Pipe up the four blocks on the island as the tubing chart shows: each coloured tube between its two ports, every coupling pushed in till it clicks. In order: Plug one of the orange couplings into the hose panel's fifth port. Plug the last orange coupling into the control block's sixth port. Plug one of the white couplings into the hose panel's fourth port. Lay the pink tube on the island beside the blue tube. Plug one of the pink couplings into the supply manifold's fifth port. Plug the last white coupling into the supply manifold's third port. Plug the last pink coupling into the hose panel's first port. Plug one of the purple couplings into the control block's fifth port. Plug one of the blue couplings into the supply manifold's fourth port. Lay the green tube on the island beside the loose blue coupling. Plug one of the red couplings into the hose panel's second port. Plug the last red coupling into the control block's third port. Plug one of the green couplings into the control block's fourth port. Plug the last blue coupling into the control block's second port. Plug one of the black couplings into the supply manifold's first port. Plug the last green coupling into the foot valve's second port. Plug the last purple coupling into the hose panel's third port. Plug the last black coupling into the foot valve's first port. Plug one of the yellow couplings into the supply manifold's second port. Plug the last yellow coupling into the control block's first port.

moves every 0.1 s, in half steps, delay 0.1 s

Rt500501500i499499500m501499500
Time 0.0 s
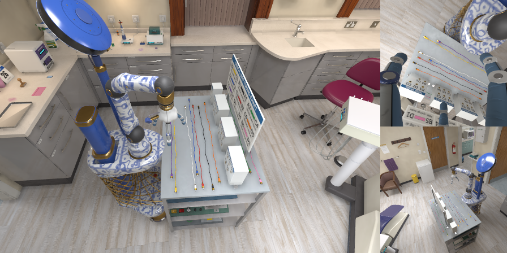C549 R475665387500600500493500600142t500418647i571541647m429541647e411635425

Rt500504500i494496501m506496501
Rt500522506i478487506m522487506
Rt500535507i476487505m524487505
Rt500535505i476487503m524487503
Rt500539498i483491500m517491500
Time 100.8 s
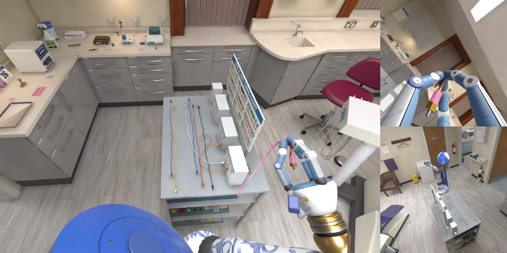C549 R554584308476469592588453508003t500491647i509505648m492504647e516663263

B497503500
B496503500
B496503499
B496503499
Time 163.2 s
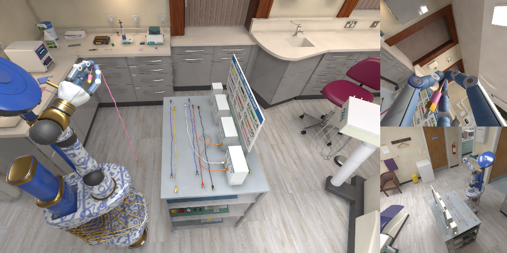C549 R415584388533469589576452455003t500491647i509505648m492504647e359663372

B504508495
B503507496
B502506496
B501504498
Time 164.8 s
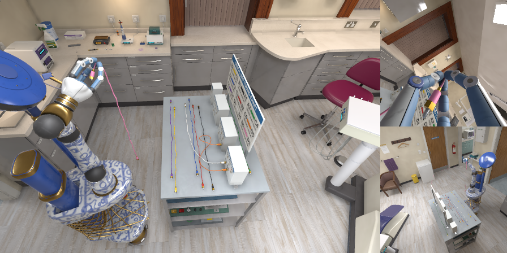C549 R416584392536469588575453453003t500491647i509505648m492504647e359663379

B502503498
B502504498
B501504497
B501504497
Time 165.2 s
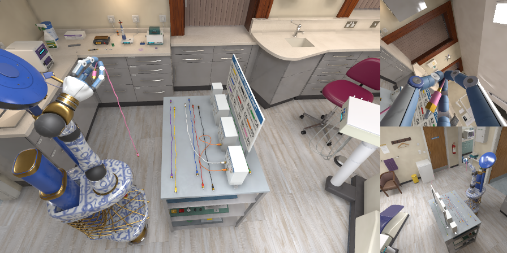C549 R416584394536469588574452453003t500491647i509505648m492504647e360663381

B502505497
B502505498
B502505497
B502505497
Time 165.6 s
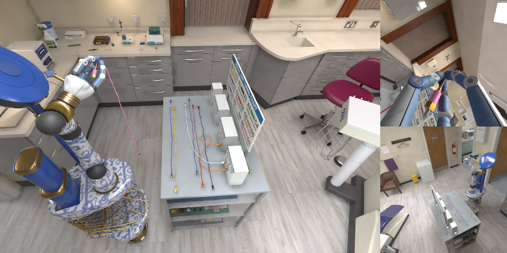C549 R417584395537469588574452452003t500491647i509505648m492504647e360663382

B502505497
B502505497
B502505497
B502505497
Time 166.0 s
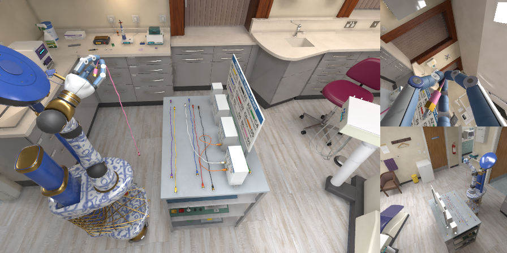C549 R417584397538469587573452452003t500491647i509505648m492504647e360663385

B502505497
B502505497
B502505497
B502505497
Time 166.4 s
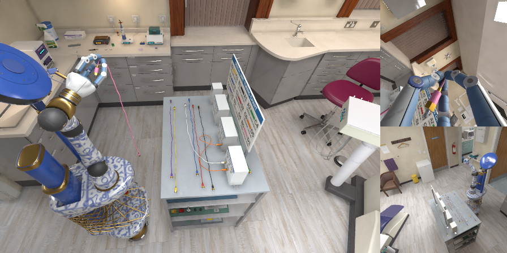C549 R417584398539469587573452451003t500491647i509505648m492504647e360663387

B502505497
B502505497
B502505497
B502505498
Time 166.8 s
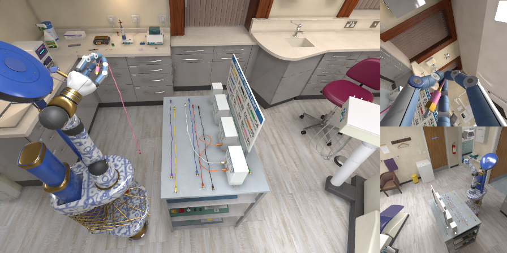C549 R418584400539469587573452450003t500491647i509505648m492504647e360663389

B502504498
B502504497
B502504497
B501504498
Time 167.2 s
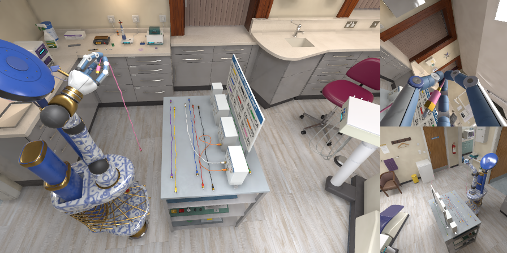C549 R418584401540469586572453450003t500491647i509505648m492504647e361663391

B501503498
B501503498
B501503498
B501503499
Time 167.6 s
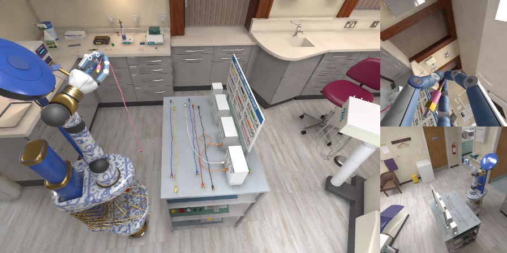C549 R418584403540469586572453449003t500491647i509505648m492504647e361663392

B501502499
B501502499
hold
hold
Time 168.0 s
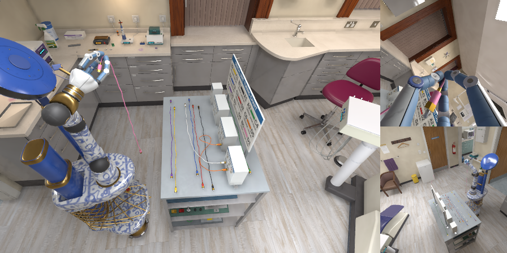C549 R419584403541469586572453449003t500491647i509505648m492504647e361663393

B501501499
hold
hold
B500501499
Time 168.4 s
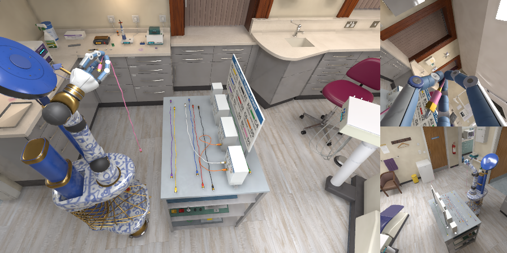C549 R419584404541469586572452449003t500491647i509505648m492504647e361663394

B501503498
B502505497
B503507496
B503508495
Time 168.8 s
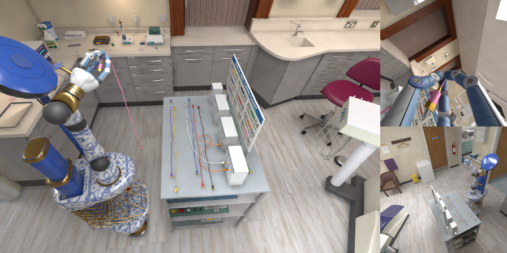C549 R419584405541469586571452448003t500491647i509505648m492504647e361663395

B503509495
B504509495
B504508495
B503507496
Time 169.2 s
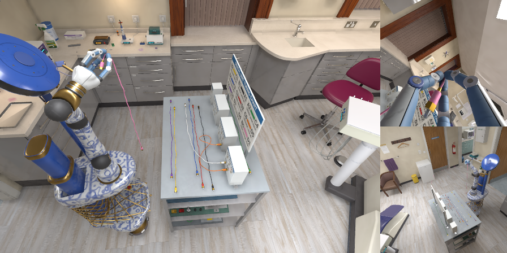C549 R420584408543469585571452447003t500491647i509505648m492504647e362663399

B502506497
hold
hold
B500501499
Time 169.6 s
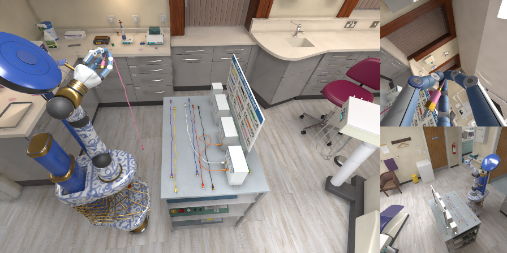C549 R420584410543469585570452447003t500491647i509505648m492504647e362663401

hold
hold
B501501500
B501502499
